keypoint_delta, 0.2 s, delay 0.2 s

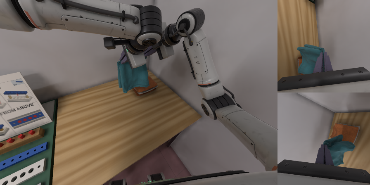R 31 219 501, -47 64 61, 36 77 -53, 3. L -77 215 428, -38 64 67, -36 -77 53, 5. Base. Head -7 46. Camera 1283, 0 72 70, 100 0 0

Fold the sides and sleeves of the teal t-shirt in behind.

R498499500499497502503504497 L499500500502503497499496502 B500500449
